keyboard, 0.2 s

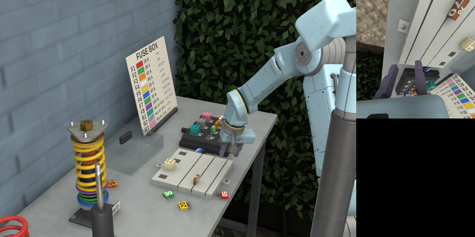R 150 735 1250, -21 97 15, -96 -18 -21, 38. Base. Camera 819, 0 44 90, 100 -1 0

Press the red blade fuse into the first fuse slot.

> a2 f2 s27 i1 q15 l6
